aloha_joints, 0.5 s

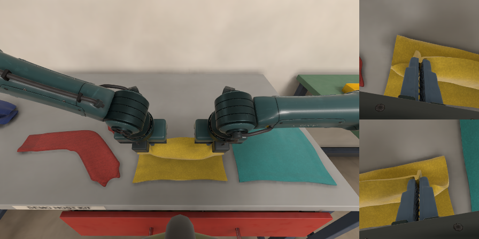R joints 88 35 -92 125 -122 87 -90, 437 -89 271, 48 1 -88, 1 -100 -1, 4. L joints 113 28 -118 124 68 -67 101, 437 85 269, 47 -1 -88, -1 -100 1, 4. Torso joints 325. Base. Head 0 41. Camera 113 0 636, 75 0 -66, 0 -100 0
[1.971, 0.496, -2.066, 2.160, 1.183, -1.168, 1.759, 0.03, 1.532, 0.612, -1.610, 2.173, -2.132, 1.527, -1.563, 0.04, 0.325, 0.000, 0.000, 0.000, 0.002, 0.720]

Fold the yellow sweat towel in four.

[1.892, 0.421, -2.157, 2.369, 0.849, -1.311, 2.124, 0.00, 1.444, 0.586, -1.749, 2.376, -2.433, 1.630, -1.320, 0.00, 0.325, 0.000, 0.000, 0.000, 0.001, 0.721]
